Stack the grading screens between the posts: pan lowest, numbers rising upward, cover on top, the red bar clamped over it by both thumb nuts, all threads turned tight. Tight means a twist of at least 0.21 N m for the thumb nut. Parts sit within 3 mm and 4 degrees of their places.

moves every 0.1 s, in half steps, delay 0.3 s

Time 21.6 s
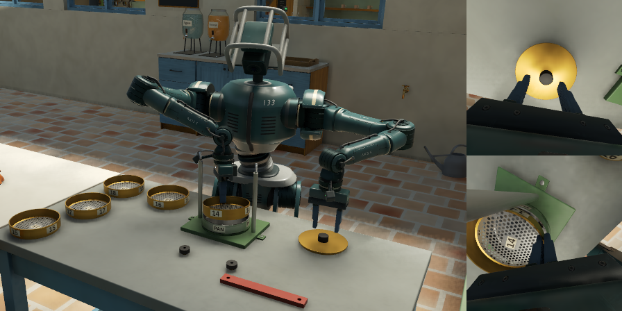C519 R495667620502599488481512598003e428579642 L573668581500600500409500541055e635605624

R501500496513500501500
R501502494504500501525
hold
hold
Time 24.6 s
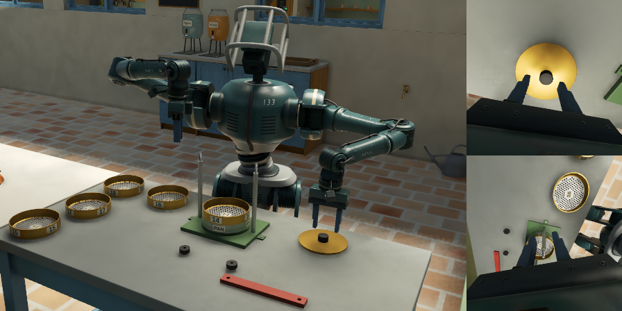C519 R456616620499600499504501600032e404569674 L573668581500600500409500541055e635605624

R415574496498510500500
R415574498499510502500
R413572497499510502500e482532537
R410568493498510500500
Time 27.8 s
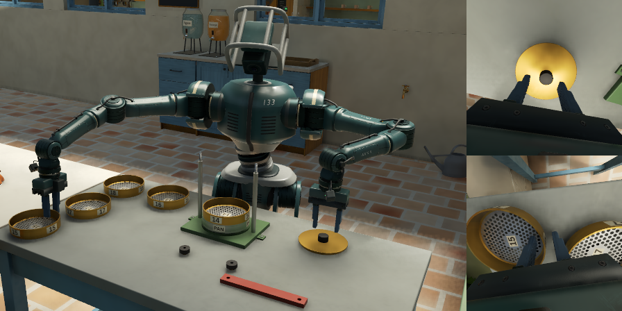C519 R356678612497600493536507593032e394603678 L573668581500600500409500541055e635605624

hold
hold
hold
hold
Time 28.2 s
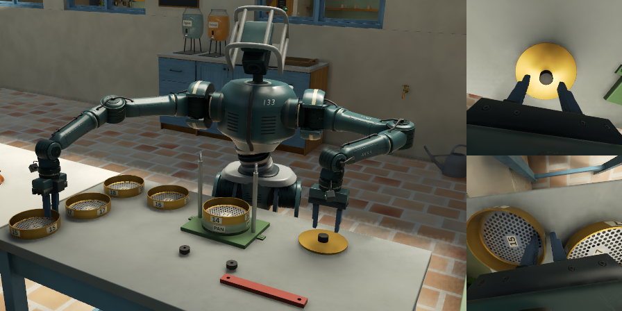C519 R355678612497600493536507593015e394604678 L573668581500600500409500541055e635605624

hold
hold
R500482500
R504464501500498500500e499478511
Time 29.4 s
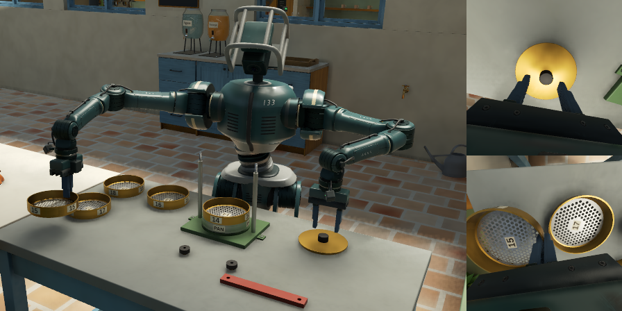C519 R373660613497600494529506595002e392595687 L573668581500600500409500541055e635605624

R605456493500488498500e506476490
R605456491500490500500
R604458489500490500500
R606458486500490498500
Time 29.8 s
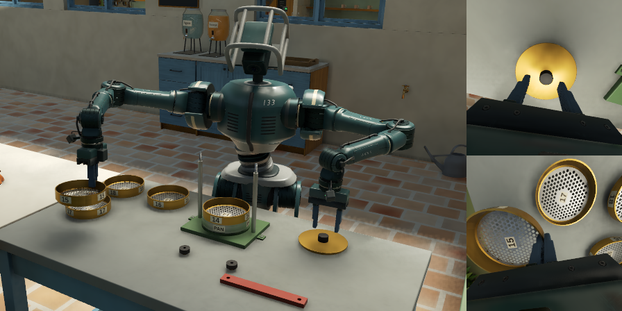C519 R394651612498600494521506598002e392592690 L573668581500600500409500541055e635605624

R605460482500488498500
R604460480498488500500e524464455
R604462480498490500500
R605462482498490499500
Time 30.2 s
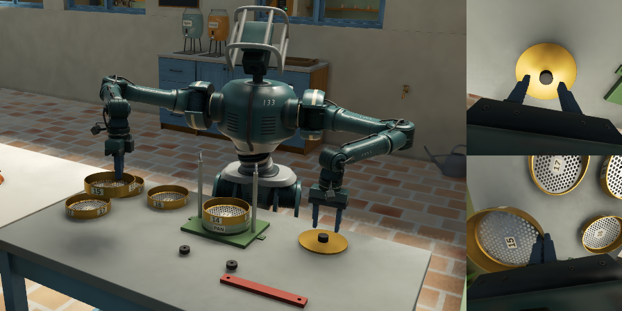C519 R416642609499600495514505599002e394587684 L573668581500600500409500541055e635605624

R605464482498490499500
R604466480498490499500
R607468482498488499500e546466445
R608470486498488499500e551466448
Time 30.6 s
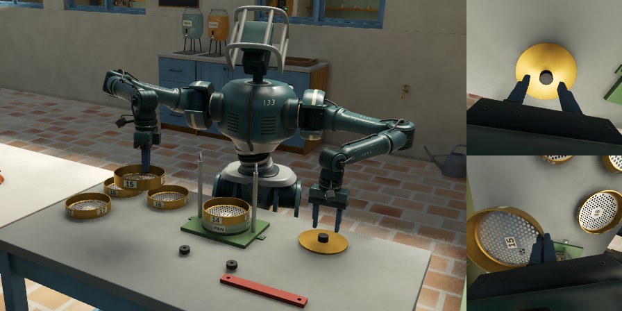C519 R438634605499600494506506600002e400580674 L573668581500600500409500541055e635605624

R609474492496490499500e554468450
R611482499496490499500e554474454
R608496512496490499500e550480459
R604510528496490499500e545484466
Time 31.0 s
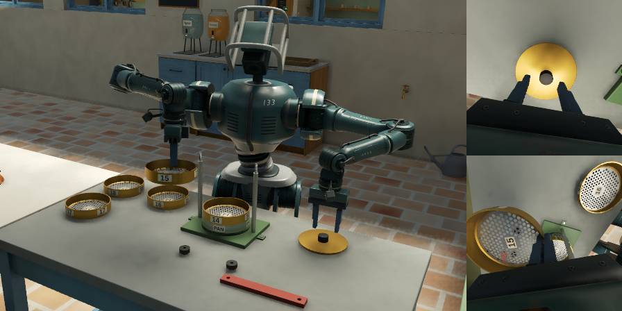C519 R463628601500600493498507600002e412572660 L573668581500600500409500541055e635605624

R590526546496490499500
R576540557496488499500
R555552563498490499500
R539560558498490499500
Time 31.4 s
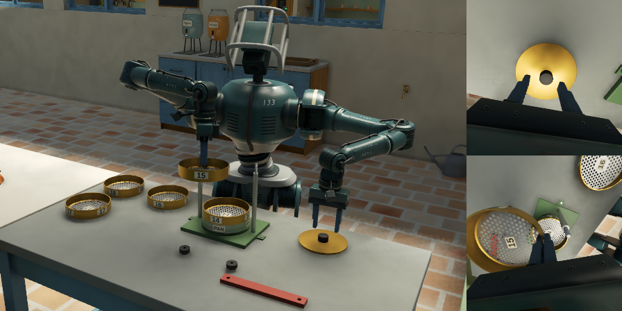C519 R482628605501600491491509599002e420569654 L573668581500600500409500541055e635605624

R522562538498492499500
R510560514498494500500e506518484
R502546501498496500500e505514488
R500530498e502510493
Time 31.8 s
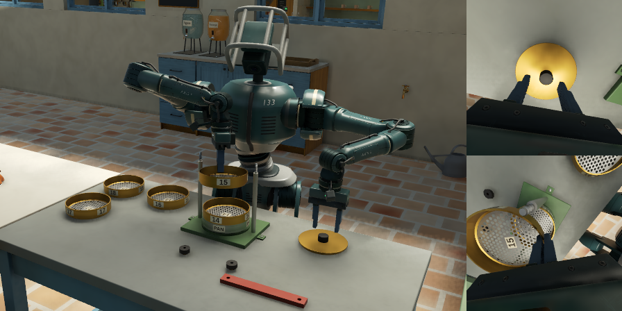C519 R493640617502599489484511598002e424569650 L573668581500600500409500541055e635605624

R500512498e500504498
R500502498
hold
hold
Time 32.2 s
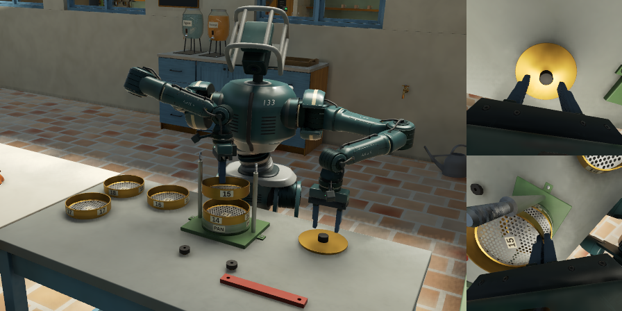C519 R494649618502599489482511598002e425573647 L573668581500600500409500541055e635605624

R502512501498500499500
R503526505
R506538507500500498500
R506540507500500498500
R505536505
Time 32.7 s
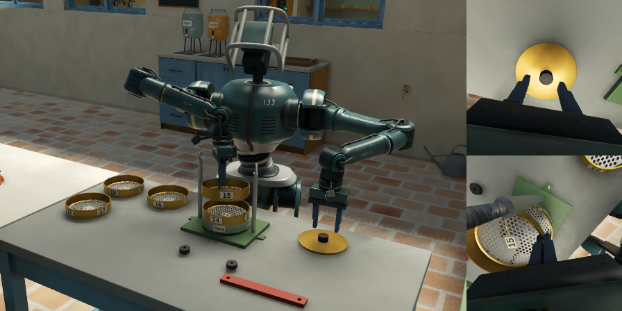C519 R494651618503599488482512598002e425574646 L573668581500600500409500541055e635605624

R501528506
R498516509
R497506513
R496500509506500501500
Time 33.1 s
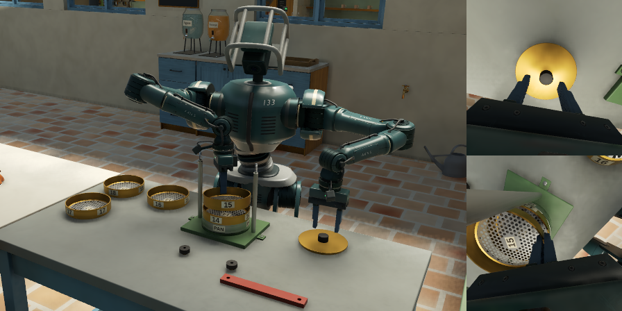C519 R495658619503599488482512598002e426577644 L573668581500600500409500541055e635605624

R499498504513500501500
R501500498515500502500
R501500496513500503500
R501498496509500502500
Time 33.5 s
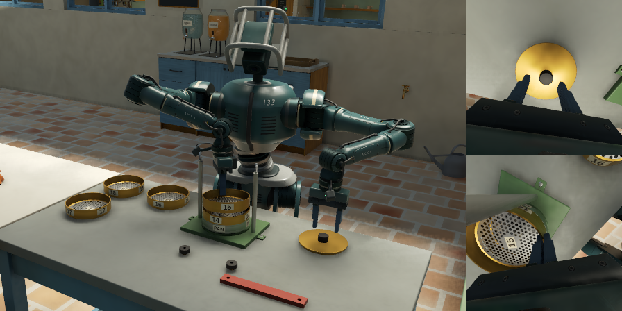C519 R495660621503600492482509598002e425579644 L573668582500600500409500541055e635605624

R501500496504500501526
hold
hold
hold
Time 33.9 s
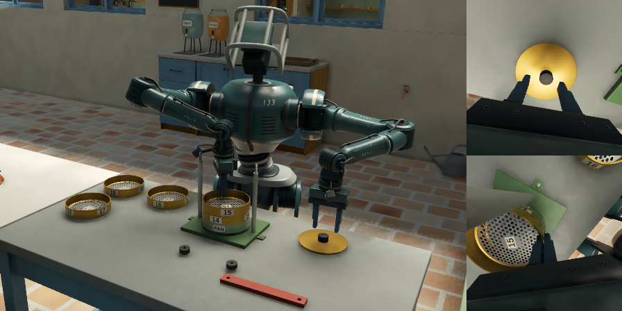C519 R495660621501600501482499598004e427580642 L573668581500600500409500541055e635605624

hold
hold
hold
hold
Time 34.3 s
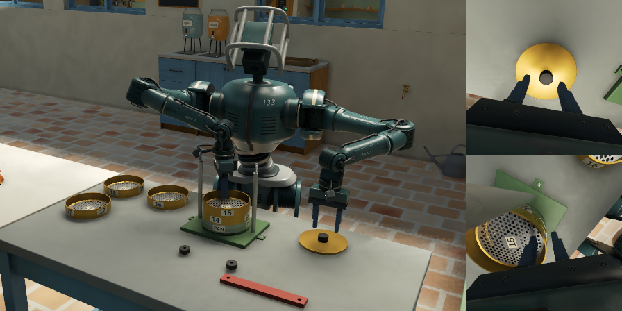C519 R495660620501600500482500598028e427580642 L573668581500600500409500541055e635605624

R500484500e501484506
R500462500500498500504
R500434502500490500500
R499412502500482500500
R495396503500474500500
R489390507500468500500
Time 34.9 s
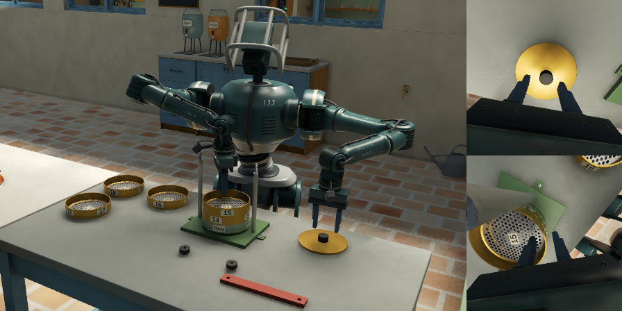C519 R495653620501600500479500598032e427576644 L573668581500600500409500541055e635605624

R482390511500464500500e482462535
R470394513500464500500e477466541
R454412522500466500500
R435438530500466500500
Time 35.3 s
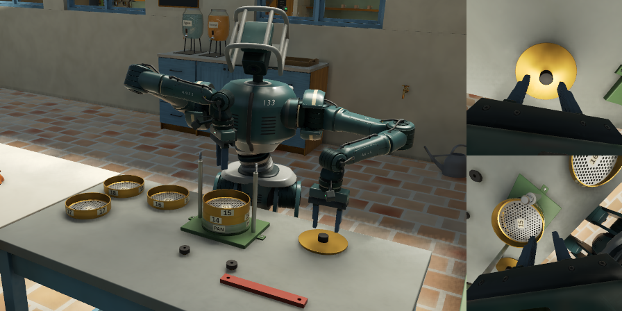C519 R493633621502600500461501592032e424571649 L573668581500600500409500541055e635605624

R418478537500466500500
R407514541500466500500
R407544541500466500500
R411560539500464500500
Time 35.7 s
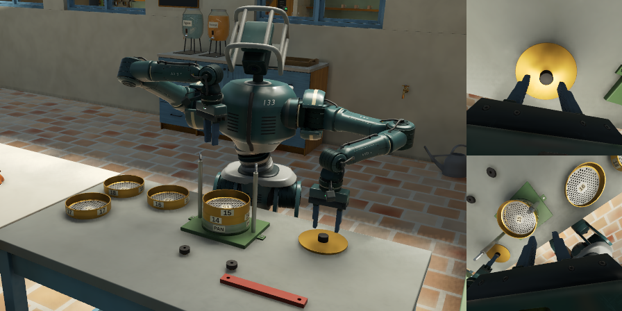C519 R483617626502600499439502580032e417567658 L573668581500600500409500541055e635605624

R416570537500464500500e441560578
R418572537500464500500
R420572536500464500500
R418572535500464500500
